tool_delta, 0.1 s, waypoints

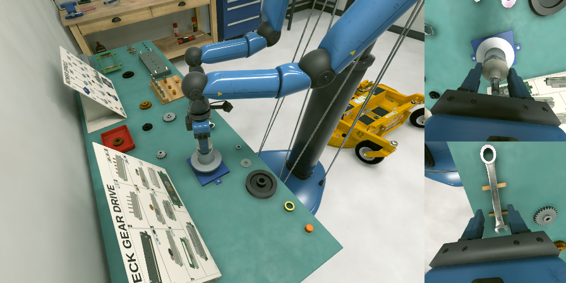R -96 596 772, 0 100 0, -86 0 -50, 50. L -65 528 466, 0 100 0, 9 0 -100, 55. Base. Camera 673, -5 75 66, 100 7 0

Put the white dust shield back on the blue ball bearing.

R501499500500500499500 L500500513500500500490 B500500500
